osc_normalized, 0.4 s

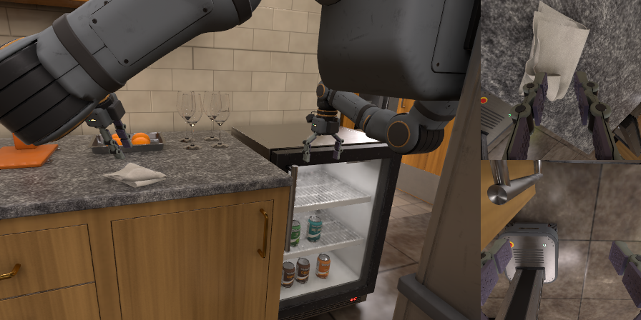R 532 -215 876, 0 0 -100, 0 -100 0, 106. L 534 401 956, 40 -28 -87, 74 -45 49, 32. Camera -249 369 1159, 89 -34 -30, -34 -94 3

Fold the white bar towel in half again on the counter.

[0.000, -0.001, 0.000, 0.000, 0.000, 0.000, -1.00, 0.024, -0.027, -0.005, 0.079, 0.033, -0.124, 0.76]
